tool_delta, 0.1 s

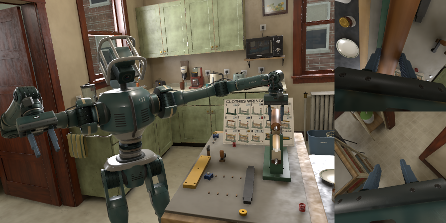R -396 268 771, 40 76 -50, -78 0 -63, 45. L 509 397 1301, 0 100 1, -93 0 37, 43. Base. Camera 655, -2 23 97, 100 10 0

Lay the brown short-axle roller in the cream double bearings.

R500500500 L500500538500500500492 B500500500
